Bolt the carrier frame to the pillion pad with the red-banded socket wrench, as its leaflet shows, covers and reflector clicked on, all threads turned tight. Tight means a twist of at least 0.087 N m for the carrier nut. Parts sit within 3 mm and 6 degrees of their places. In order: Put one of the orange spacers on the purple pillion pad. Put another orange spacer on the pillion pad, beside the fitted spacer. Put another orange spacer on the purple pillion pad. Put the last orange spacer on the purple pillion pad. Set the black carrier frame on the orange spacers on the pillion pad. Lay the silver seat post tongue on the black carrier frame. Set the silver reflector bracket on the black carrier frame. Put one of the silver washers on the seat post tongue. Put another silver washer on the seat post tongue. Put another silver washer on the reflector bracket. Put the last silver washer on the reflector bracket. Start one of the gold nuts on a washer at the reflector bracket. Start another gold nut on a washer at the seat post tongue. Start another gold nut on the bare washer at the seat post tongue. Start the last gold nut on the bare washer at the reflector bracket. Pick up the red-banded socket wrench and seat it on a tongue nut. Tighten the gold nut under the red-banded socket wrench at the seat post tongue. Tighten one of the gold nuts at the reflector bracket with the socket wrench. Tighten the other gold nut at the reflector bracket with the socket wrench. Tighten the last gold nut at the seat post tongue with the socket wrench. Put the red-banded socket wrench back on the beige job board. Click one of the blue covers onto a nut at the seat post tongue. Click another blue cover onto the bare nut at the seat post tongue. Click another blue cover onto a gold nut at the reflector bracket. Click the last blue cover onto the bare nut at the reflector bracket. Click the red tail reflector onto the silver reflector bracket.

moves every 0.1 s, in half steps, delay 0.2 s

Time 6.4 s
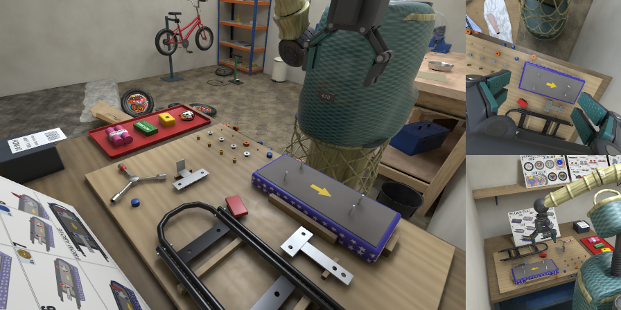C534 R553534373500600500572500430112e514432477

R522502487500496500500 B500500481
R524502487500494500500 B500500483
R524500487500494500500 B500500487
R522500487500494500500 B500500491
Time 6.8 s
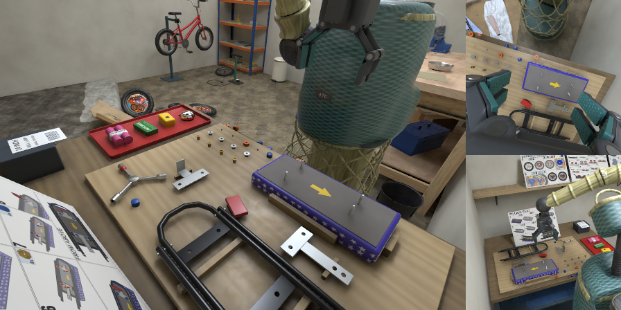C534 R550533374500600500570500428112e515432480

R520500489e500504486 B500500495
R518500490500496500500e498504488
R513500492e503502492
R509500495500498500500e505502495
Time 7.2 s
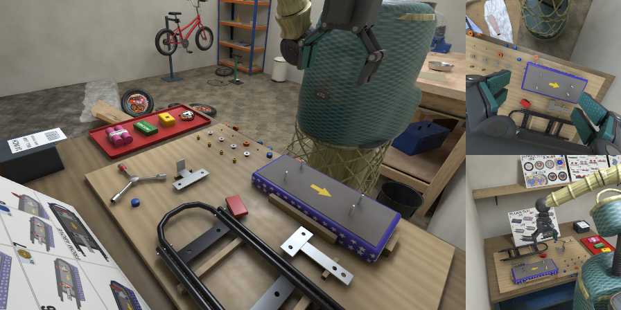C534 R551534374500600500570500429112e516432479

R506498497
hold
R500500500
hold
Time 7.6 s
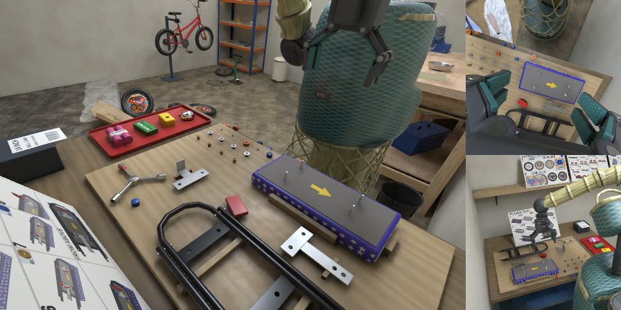C534 R553534372500600500572501430112e517433478

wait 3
R500498500e501508504
Re501514506
Re501518508
Re503520508
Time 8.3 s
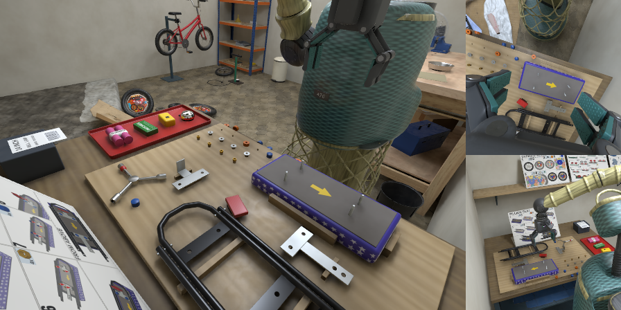C534 R553533372500600500572500430112e517433478

Re503524508
R502498500e503526510
Re503530510
Re503534510
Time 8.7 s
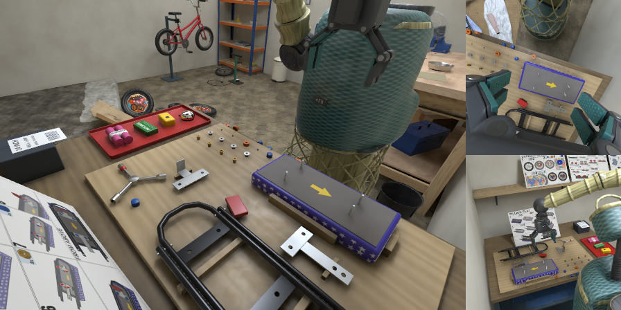C534 R553533372500600500572500430112e518438480

Re505534511
Re507534511
Re505534511
Re505534509
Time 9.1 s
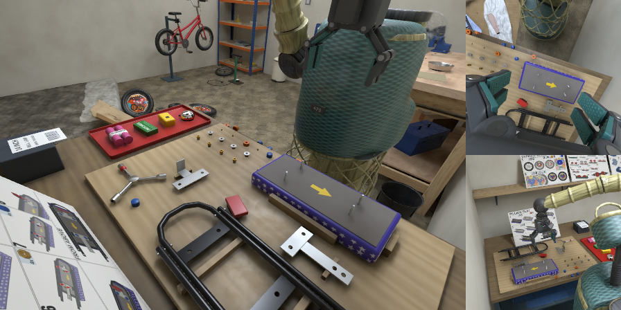C534 R553533372500600500572500430112e518445482

Re505534509
Re505536509
Re505536509
Re505536507
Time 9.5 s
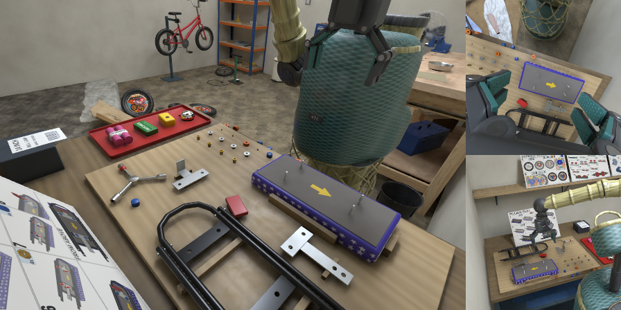C534 R553533372499600500572500430112e520453484

Re505534507
Re505528505
R500500500e503522505
Re504518503
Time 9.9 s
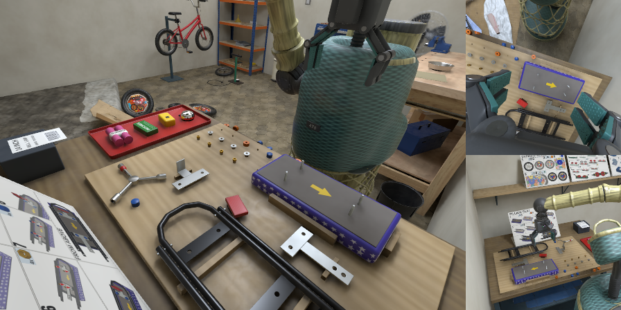C534 R553533372500600500572500430112e521460486

R500502500
Re500510500
hold
hold
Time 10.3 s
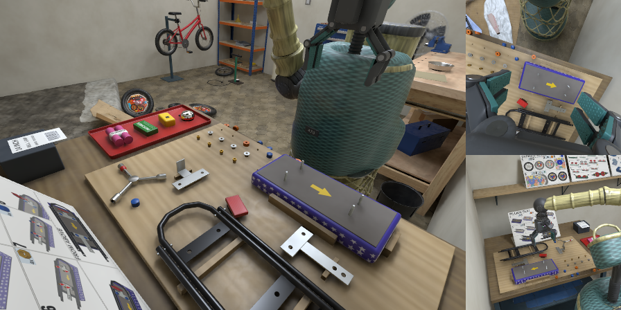C534 R553533372499600500572501430112e522464487

hold
hold
R499520506500500500460
R498540514500500500460
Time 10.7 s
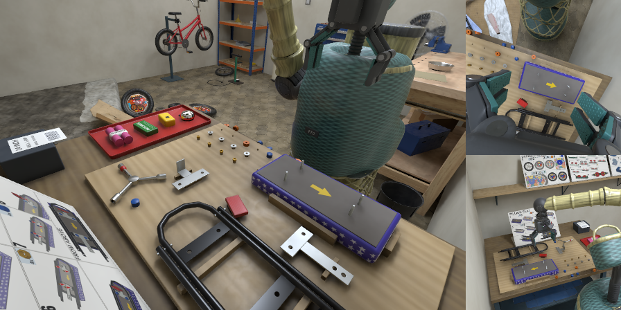C534 R553533372499600500572501430112e521465487

R495554520500500500460
R495564523500500500460
R494578529500502500462e478508511
R493588533e475510509
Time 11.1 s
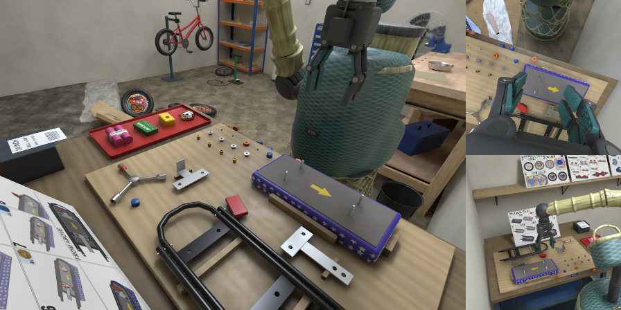C534 R553541375499600500572501430070e520465488

R493594533e479508507
R495592534e483506504
R496586532500502500500e486506500
R494578529
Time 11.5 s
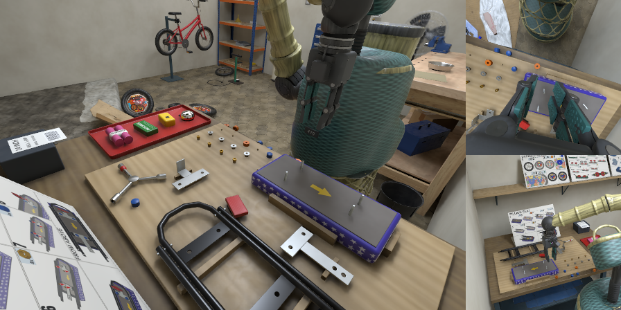C534 R551563383500600500571500430032e516467490

R495568523
R495558520
R498550512
R499542506e490510486
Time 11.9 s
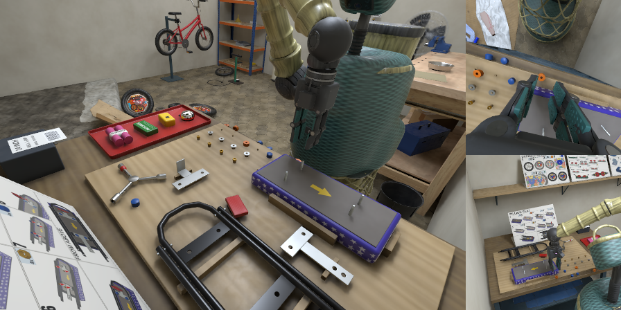C534 R550579389500600500571500429032e513468490

R500530502e489510488
R500520502e497504492
R502510502e501500496
Re500500498
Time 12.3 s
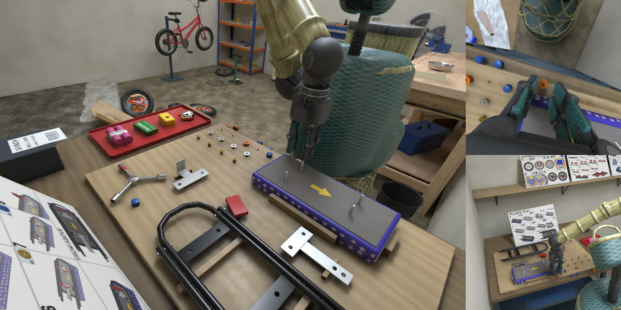C534 R550588390500600500571500429032e512470487

hold
hold
R500512500
R500524500
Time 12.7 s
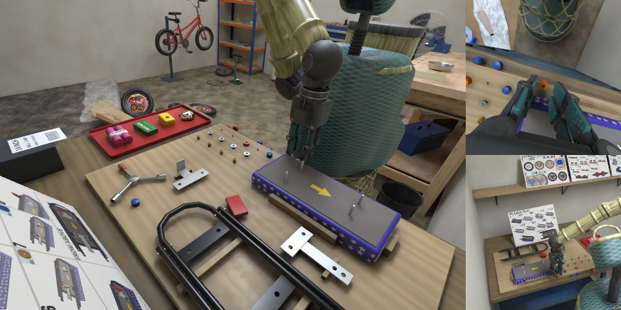C534 R550588390500600500571500429032e512470486

R500526500
R502522500
R502518500
R500512500
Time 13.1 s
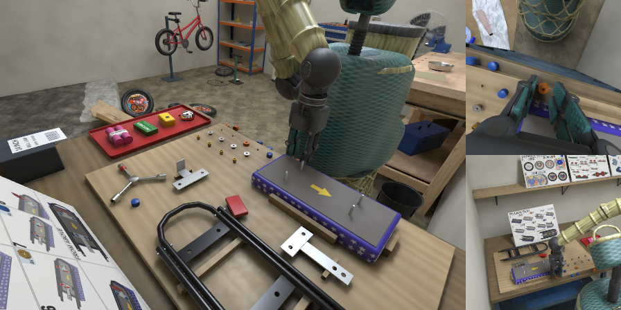C534 R550592390500600500571500429032e512470484

R500506500
hold
hold
R500500500500502500482
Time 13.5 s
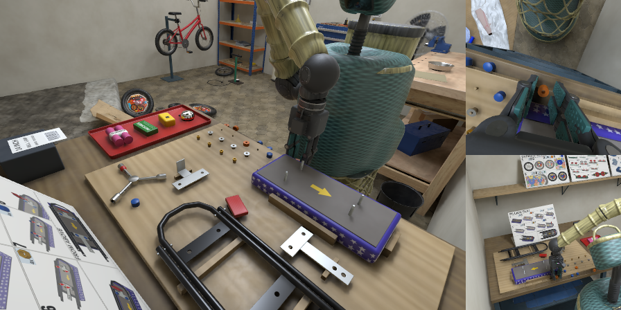C534 R550595390500600500571500429032e513471482

hold
hold
hold
hold
hold
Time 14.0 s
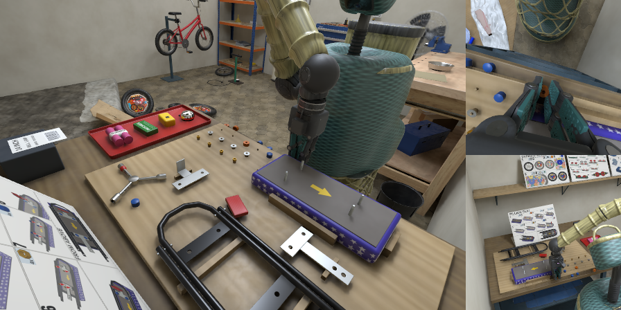C534 R550595390500600500570500429015e513471482

R502482500
R502460500
R502442498e492494529
R503434490500500498500e492496525
R510432469e507494505
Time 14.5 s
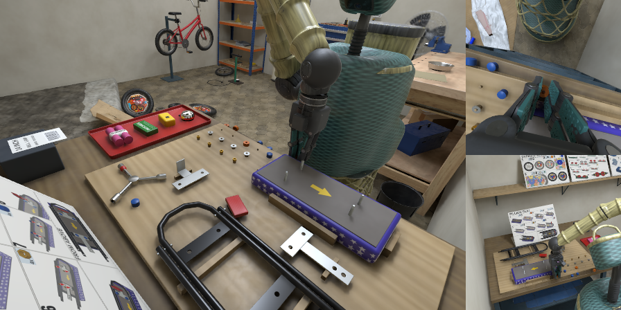C534 R550591390500600500570500429015e513470485

R522438444e520498474
R531460420e528506441
R535484406e531514420
R536498402e533518412
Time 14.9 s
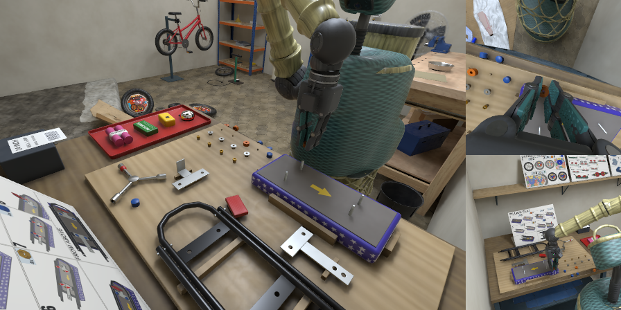C534 R553576384501600500570500429015e515469486

R535500406e534522416
R532502414e533522426
R529504421e530524431
R526506433e524522441
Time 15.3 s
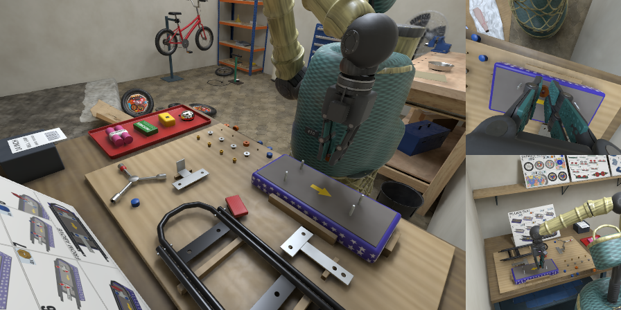C534 R559574366501600501570500429015e522472467

R522508443e521522448
R519510452
R515512462
R510512473
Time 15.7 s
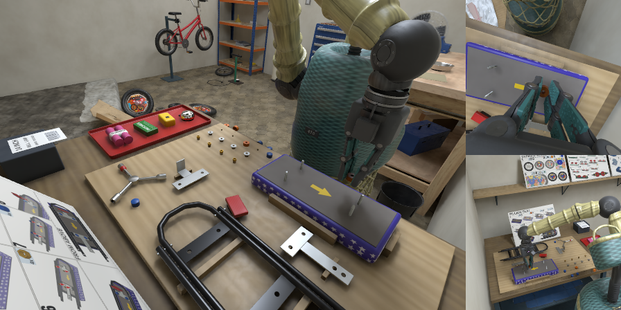C534 R566575348500600501570500429015e528478454

R506508483
R503504492
hold
hold
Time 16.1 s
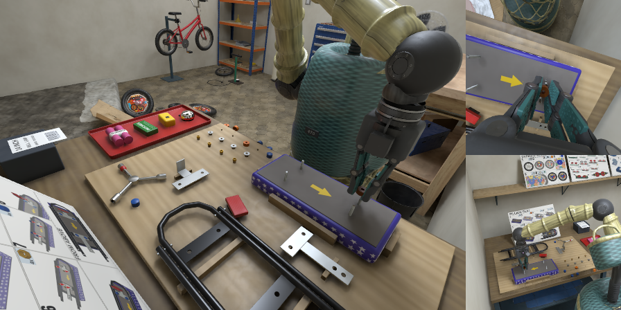C534 R568577341501600501570500428015e531481448

R503502505
R509506505
R509508505
R507510505
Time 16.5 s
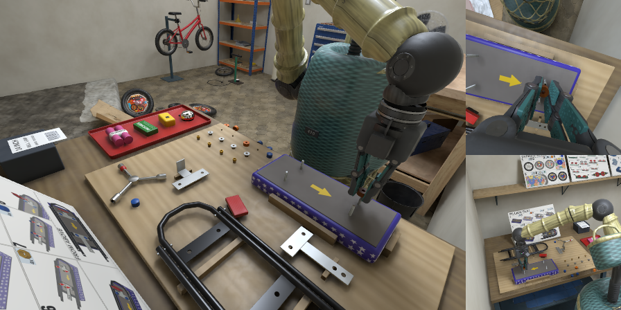C534 R569578341501600500570500428015e531481448

R503510505
R502510502500498500500
hold
hold
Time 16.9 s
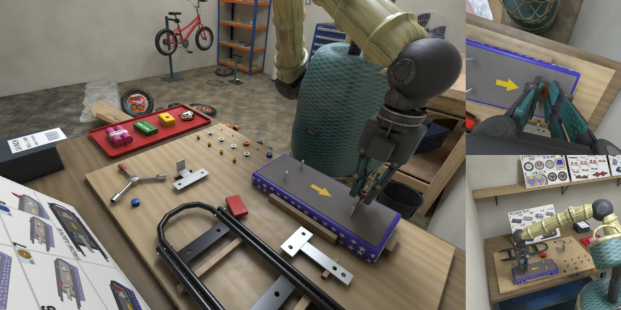C534 R570580342501600500570500429015e532480447

hold
R500512500
R500524500e495508491
R500526498e495510491
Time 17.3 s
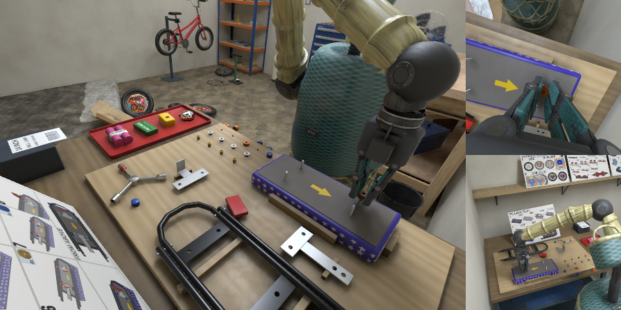C534 R570581342501600500571500429015e531481447

R500520500500500500509e497506494
hold
R500504500
hold
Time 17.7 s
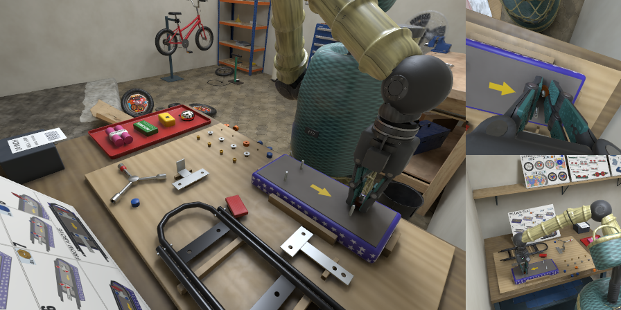C534 R570586342501600500571500429019e531482445

R500496500
R500480502
R499464504500500500508
R487458518500494500500
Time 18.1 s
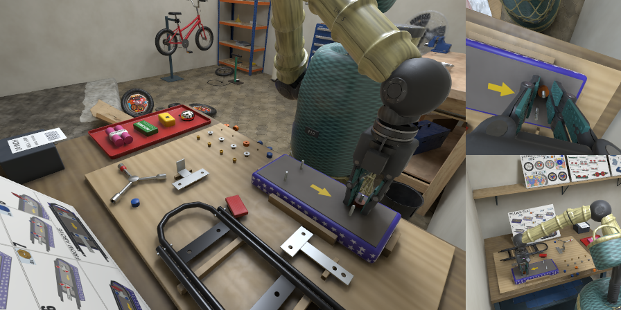C534 R570586342501600500571500429025e531482445

R473462535500484500500e464486541
R454474554500476500500e444488553
R444488567500470500500e433492563
R441496575500468500500e428496569
